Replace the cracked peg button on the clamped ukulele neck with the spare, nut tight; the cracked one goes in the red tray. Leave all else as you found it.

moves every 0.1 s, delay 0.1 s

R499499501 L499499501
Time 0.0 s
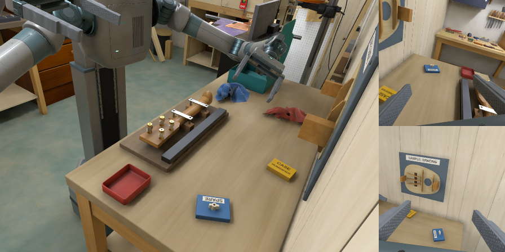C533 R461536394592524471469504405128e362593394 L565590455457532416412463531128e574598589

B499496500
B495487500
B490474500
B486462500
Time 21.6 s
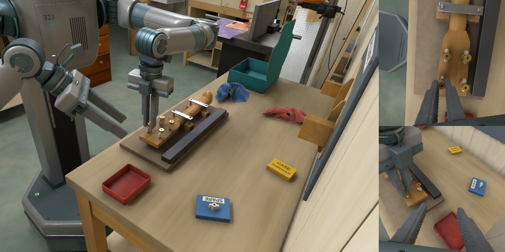C533 R469599396570569517523500403062e361607366 L482619429500600500595500468013e521561504

L500499501500454500500
L500499501500436500500
L500499501500430500500
L500499501500429500500
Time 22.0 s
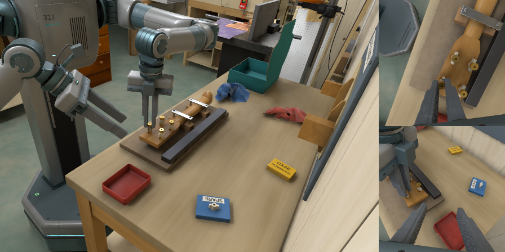C533 R469599396570569517523500403062e361607366 L482619429500600500599500517013e521561504

L500499501500428500500
L500499501500428500500e500500500
L500499501500428500500
L500499501500428500500
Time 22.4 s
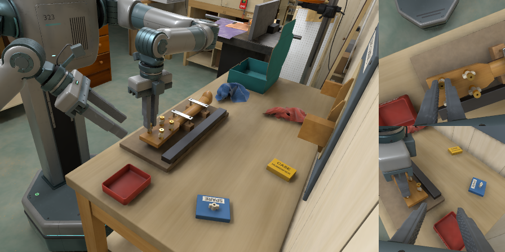C533 R469599396570569517523500403062e361607366 L482619429500600500555500584013e521561504

L500499501500428500500
L500499501500428500500
L500499501500428500500
L500499501500428500500
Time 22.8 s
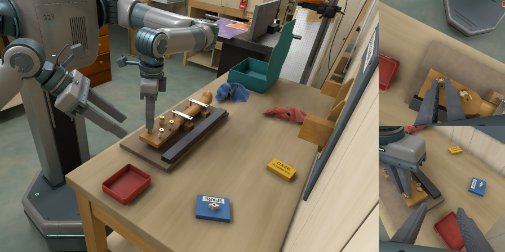C533 R469599396570569517523500403062e361607366 L482619429500600500486500599013e521562504

L500499501500428500500
L500499500500428500500
L500499500500428500500
L500500500500428500500
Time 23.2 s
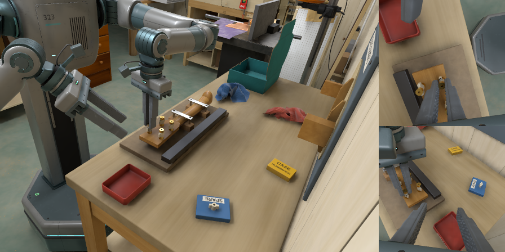C533 R469599396570569517523500403062e361607366 L482619429500600500418500557013e521562504

L500500500499428500500
L500500500499428500500e500500500
L500500500499428500500
L500500500500427500500
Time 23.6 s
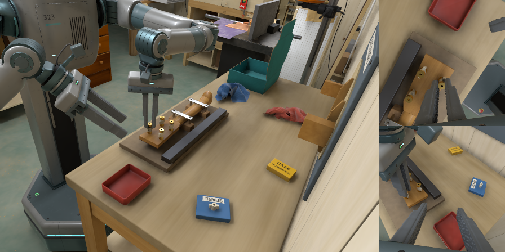C533 R469599396570569517523500403062e361607366 L482619429500600500405500469013e521562504

L500500500500427500500
L500500500500428500500
L500500500500428499500
L500500501500428499500
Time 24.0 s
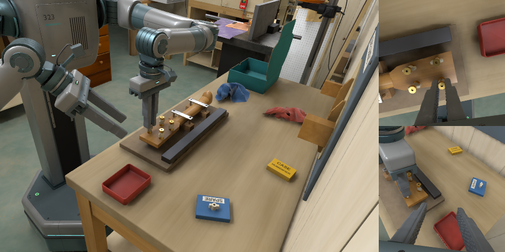C533 R469599396570569517523500403062e361607366 L482619429499600500458500409013e521563504

L500500501500428500500
L500500501500428500500
L500500501500432500510
L500500501500451500509
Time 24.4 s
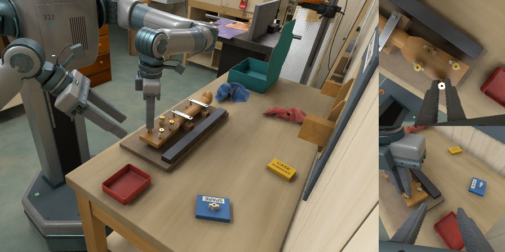C533 R469599396570569517523500403062e361607366 L482619429500600500529500404013e521564504

L500500501500473500500
hold
L499499501500501500500
L499499501500522500500
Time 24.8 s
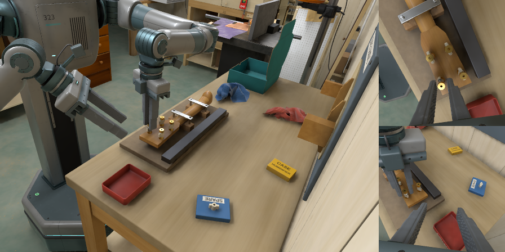C533 R469599396570569517523500403062e361607366 L482619429500600500566500425022e520564503

L500499501500545500500
L500499501500562500500
L500499502499569500500
L500499502499571500500
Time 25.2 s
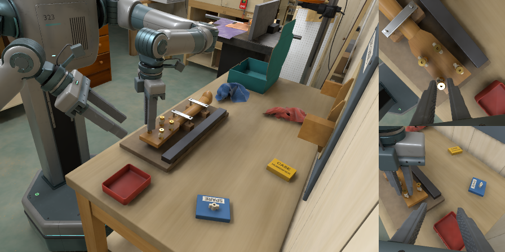C533 R469599396570569517523500403062e361607366 L482619428500600500523500403022e520564503

L500499502499572500500
L500499501500572500500
L499499501500572500500
L499499501500572500500
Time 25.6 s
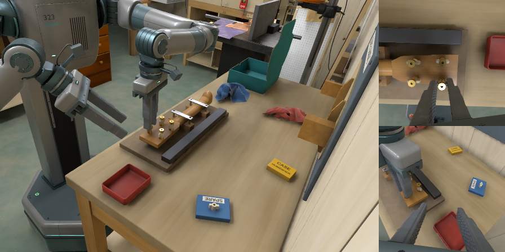C533 R469599396570569517523500403062e361607366 L482619429500600500454500411022e521563504

L499499501499572500500
L500499502499572500500
L500499502499572500500
L500499502500572500500
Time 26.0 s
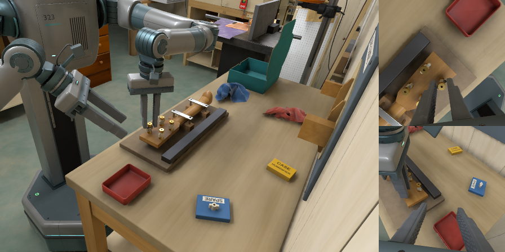C533 R469599396570569517523500403062e361607366 L482619429500600500401500484022e521563504

L499499501500572499500
L499499501500572499500
L499499501500572500500
L500499501500572500500
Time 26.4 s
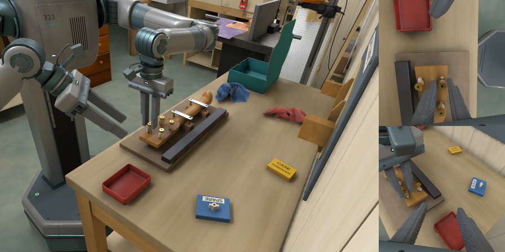C533 R469599396570569517523500403062e361607366 L482619429500600500421500561022e521562504

L500499501500572500500
L500499501500572500500
L500499502500572500500
L500499502500572500500
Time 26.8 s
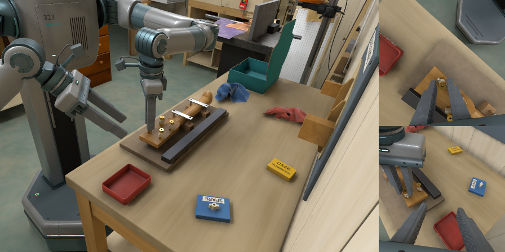C533 R469599396570569517523500403062e361607366 L482619428500600500481500598022e521562504

L500499502500572500500
L500499501500572500500
L499499501500572500500
L499499501500572500500
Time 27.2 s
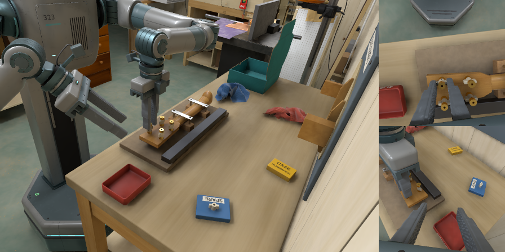C533 R469599396570569517523500403062e361607366 L482619429500600500559500581022e521561504

L499499501500572500500
L500499501500572500500
L500499501499568500500
L500499502499549500500
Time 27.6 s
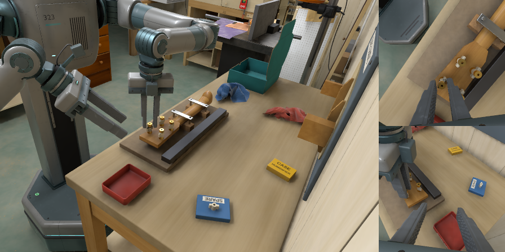C533 R469599396570569517523500403062e361607366 L482619428500600500599500512022e521561504

L500499502499527499500
hold
L500499501500503500478
hold
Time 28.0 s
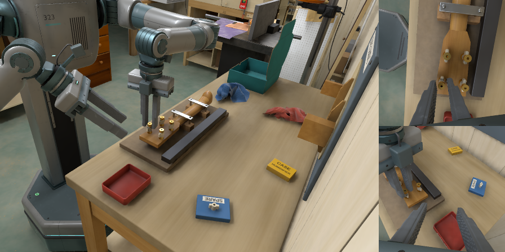C533 R469599396570569517523500403062e361607366 L482619429500600499595500469022e521561504

hold
hold
hold
hold
L500499501500477500500
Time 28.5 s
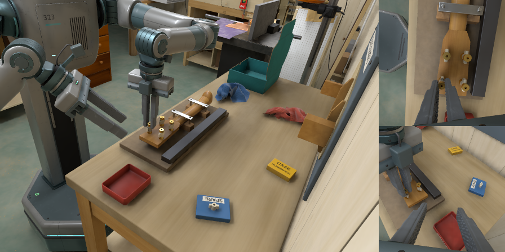C533 R469599396570569517523500403062e361607366 L482619429499600500595500468013e521561504

L500499501500454500500
L500499501500436500500
L500499501500430500500
L500499501500429500500e500499500
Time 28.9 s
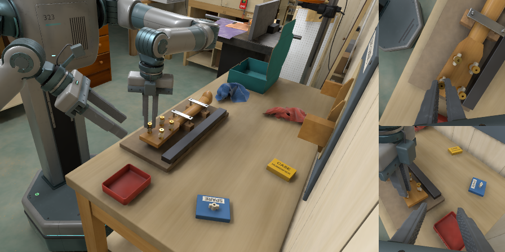C533 R469599396570569517523500403062e361607366 L482619429500600500596500527013e521561504

L500499501500428500500
L500499501500428500500
L500499501500428500500
L500499501500428500500
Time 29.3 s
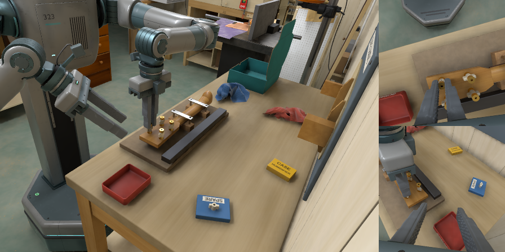C533 R469599396570569517523500403062e360607366 L482619429500600500555500584013e521561504

L500499501500428500500
L500500501500428500500
L500500501500428500500
L500500501500428500500
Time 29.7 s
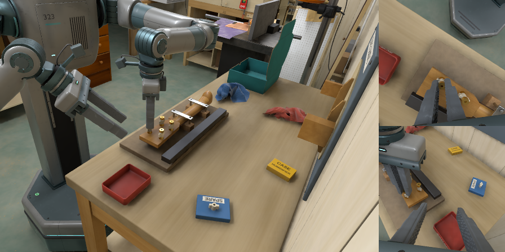C533 R469599396570569517523500403062e360607366 L482619429500600500466500594013e521562504

L500500501500428500500
L500500501500428500500
L500500500499428500500
L500500500499428500500e500501500
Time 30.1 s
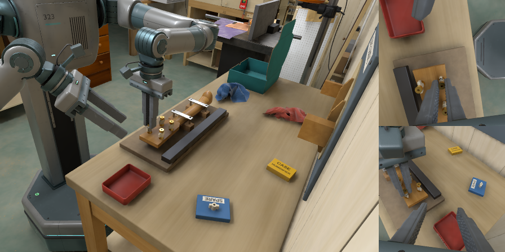C533 R469599396570569517523500403062e360607366 L482619429500600500408500539013e521562503

L500500500499428500500
L500500500499428500500
L500500500499428500500
L500500500500427500500
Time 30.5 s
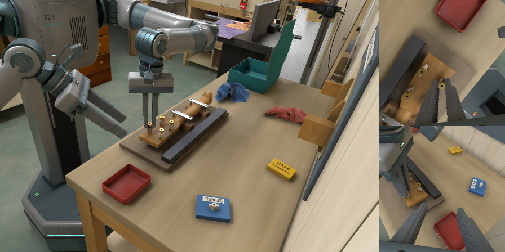C533 R469599396570569517523500403062e361607366 L482619429500600500409500460013e521562504

L500500500500427500500
L500500500500428500500
L500500501500428500500
L500500501500428500500
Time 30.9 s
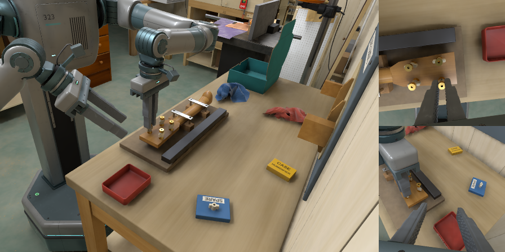C533 R469599396570569517523500403062e361607366 L482619429500600500458500409013e521563503

L500500501500428500500
L500500501500428500500
L500500501500432500510
L500500501500451500509
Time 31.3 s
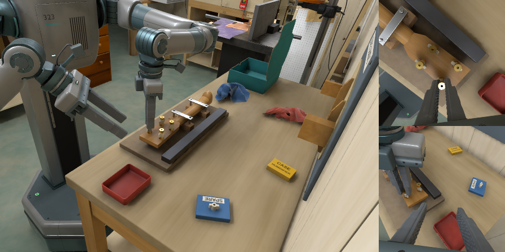C533 R469599396570569517523500403062e361607366 L482619429500600500547500412021e521564504

L500500501500473500500
hold
L499499502500501500500
L499499502500522500500
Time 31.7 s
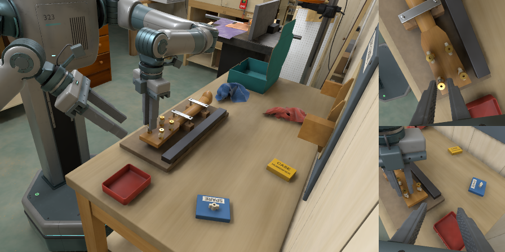C533 R469599396570569517523500403062e361607366 L482619429500600500566500425022e521565504

L500499501500544500500
L500499501500561500500
L500499501500568500500
L500499501500570500500
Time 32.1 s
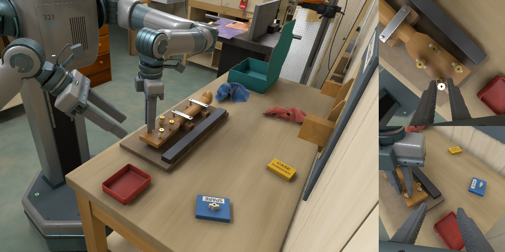C533 R469599396570569517523500403062e361607366 L482619429500600500524500403022e521564503

L500498501499571500500
L500498501499571500500
L500499502499571500500
L499499502500571499500
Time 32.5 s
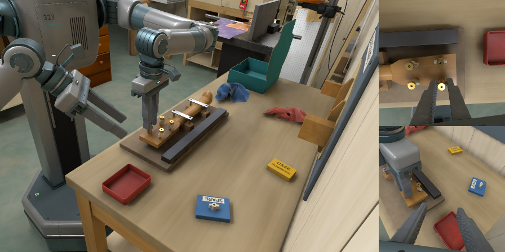C533 R469599396570569517523500403062e361607366 L482619428500600500446500416022e521563504

L499499502500571499500
L499499501500571500500
L500499501500571500500
L500499501500571500500
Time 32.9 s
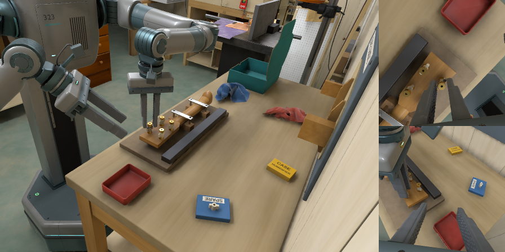C533 R469599396570569517523500403062e361607366 L482619429500600500402500481022e521563503

L500499501500571500500
L499499501500571500500
L499499501500571500500
L499499502500571500500
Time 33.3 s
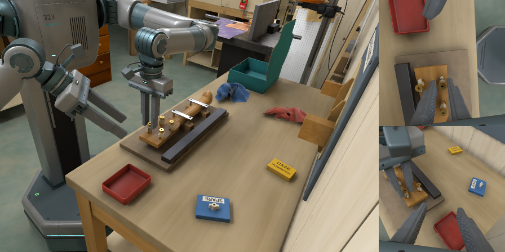C533 R469599396570569517523500403062e361607366 L482619428500600500425500566022e521562503

L500499502500571500500
L500499502500571500500
L500499501500571500500
L500499501500571500500
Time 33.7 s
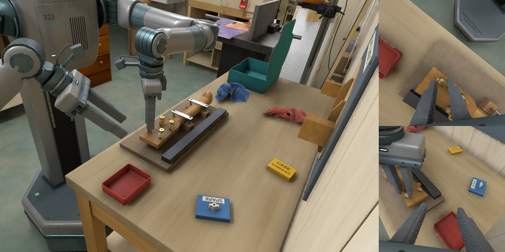C533 R469599396570569517523500403062e361607366 L482619429500600500496500600022e521562504

L500499501500571500500
L500499502500571500500
L500499502500571500500
L499499501500571500500
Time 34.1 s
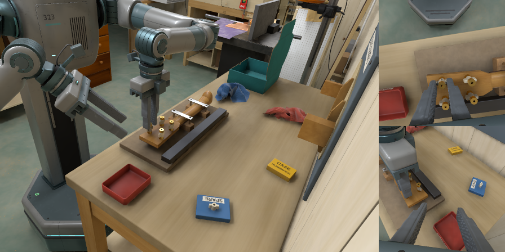C533 R469599396570569517523500403062e361607366 L482619429500600500562500578022e521561504

L499499501500571500500
L499499501500571500500
L500499501500567500500
L500499501500549499500
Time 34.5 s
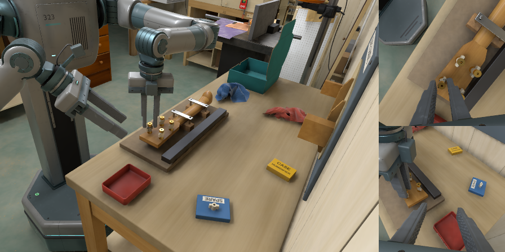C533 R469599396570569517523500403062e361607366 L482619429499600500600501500022e521561504

hold
hold
L500499502500502500478
hold
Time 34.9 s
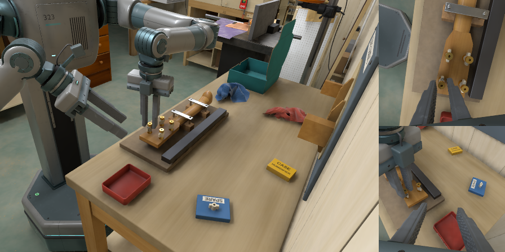C533 R469599396570569517523500403062e361607366 L482619428500600500597500476018e521561504

hold
hold
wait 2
L500499502500478500500
L500499502500455500500
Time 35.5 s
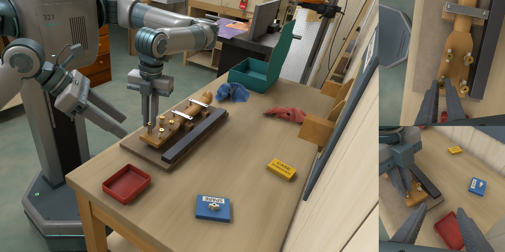C533 R469599396570569517523500403062e361607366 L482619428500600500597500477013e521561504

L500499502500437500500
L500499502500432500500
L500499502500430500500
L499499502500429500500e500500500
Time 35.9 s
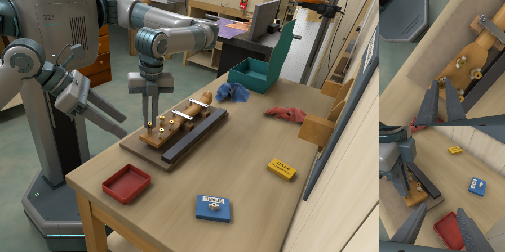C533 R469599396570569517523500403062e361607366 L482619429500600500590500543013e521561504

L499499501500429500500
L499499501500429500500
L499499501500429500500
L499499501499429500500
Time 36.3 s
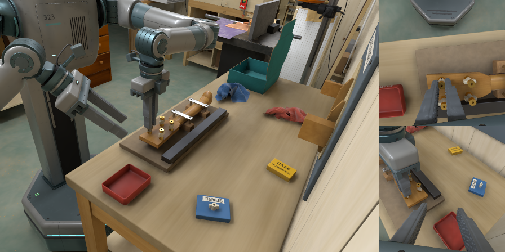C533 R469599396570569517523500403062e361607366 L482619429500600500531500595013e521561504

L499499501499429500500
L499499501499429500500
L499499501500429500500
L499499500500429500500
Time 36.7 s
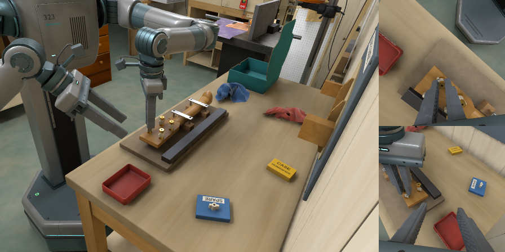C533 R469599396570569517523500403062e361607366 L482619429500600500461500592013e521561504

L499499500499429500500
L499499500499429500500e501500502
L500499500499429500500
L500499500499429500500
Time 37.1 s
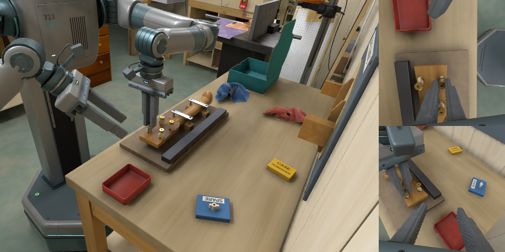C533 R469599396570569517523500403062e361607366 L482619429500600500407500536013e521562504

L500499500499429500500
L500499500499429500500
L500499500499429500500
L500499500500429500500
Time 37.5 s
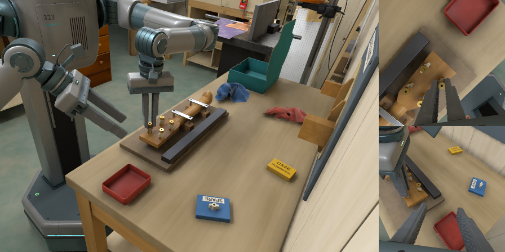C533 R469599396570569517523500403062e361607366 L482619429500600500415500448013e521562504

L500499500500429500500
L500498500500429500500
L500498500500429500500
L500497501500429500500
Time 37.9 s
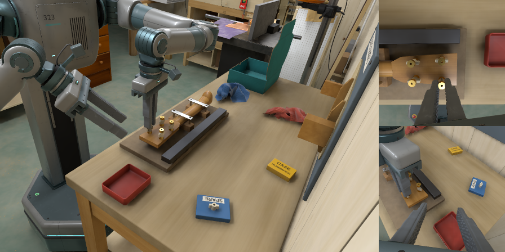C533 R469599396570569517523500403062e361607366 L482619429500600500469500405013e521563503

L500497501500429500500
L500498501500433499500
L500498501500451499500
hold
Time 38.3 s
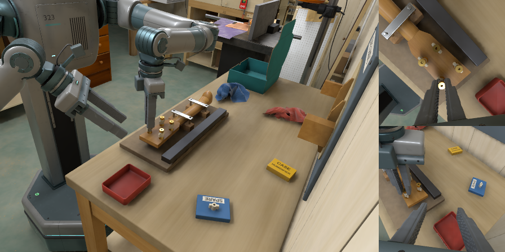C533 R469599396570569517523500403062e361607366 L482618429500600500554500416013e520563503

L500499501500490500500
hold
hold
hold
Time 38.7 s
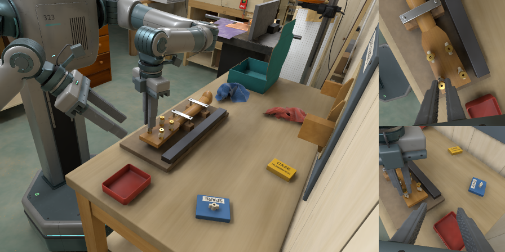C533 R469599396570569517523500403062e361607366 L482618428500600500566500425013e520563503

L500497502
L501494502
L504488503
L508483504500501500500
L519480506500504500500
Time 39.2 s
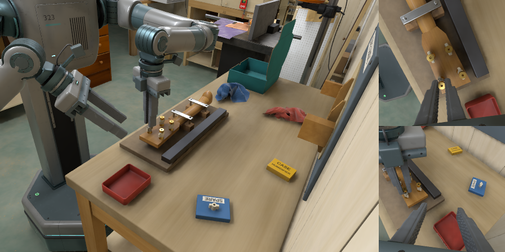C533 R469599396570569517523500403062e361607366 L483617429500600500566500425013e521562503

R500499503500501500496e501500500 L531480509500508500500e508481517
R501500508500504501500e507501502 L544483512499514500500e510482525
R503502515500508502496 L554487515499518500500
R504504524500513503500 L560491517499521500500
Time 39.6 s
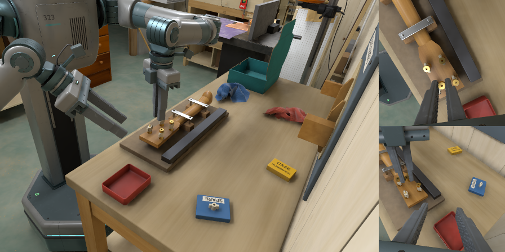C533 R469599396570570516522500402058e361607366 L491611430500600500560500420014e523557508

R506507530500518503496 L564494518500522499500
R506508535500521504500 L564495518500523499500
R506507537500522504497e550499515 L564495517500523499500
R506507538500523504500e552487512 L561495517499523499500
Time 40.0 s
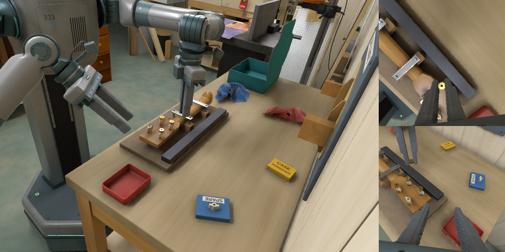C533 R472602404569572504504501400050e371609369 L512609435499600500539500408013e527555518

R506507538501523504497e553476510 L556495516499521499500
R505508538501523504500e555470511 L544496512499517499500
R504507538501523504500e558467515 L532497509500512499500
R504508537500523504500e560466520 L518498505
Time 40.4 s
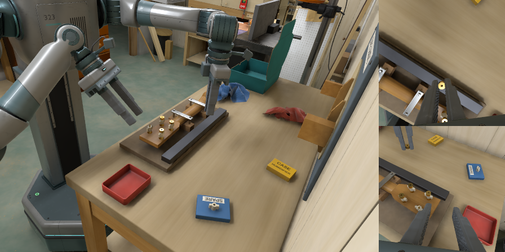C533 R475605418564576485475501403044e394600373 L533607439499600499514499401013e528554524

R504509535500522504500e557458520
R505511529500519503500e546459516
R506513521501515503497e533466513
R505513512501509502500e517478506
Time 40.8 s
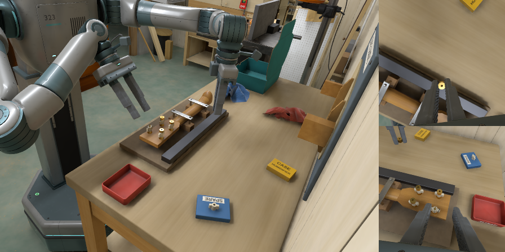C533 R477608428556578471455500411044e408590377 L536607440500600500510500400013e528554524

R504512505501505501500e507486502
R502507502
hold
hold
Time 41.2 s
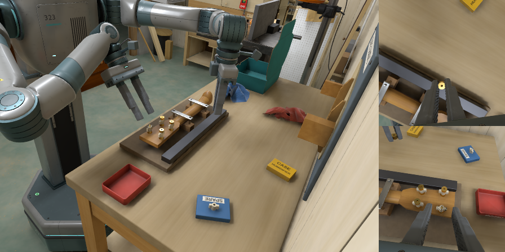C533 R479612431552579467447500415041e413584379 L536607440500600500510500400013e528554524

R499500500
hold
hold
hold
hold
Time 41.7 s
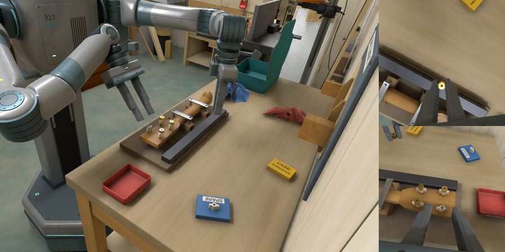C533 R479613431552579467447500415041e413584379 L536607440500600500510500400013e528554524

L498498499
hold
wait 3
R501505498500500500496e496494495
R504512496e495488493
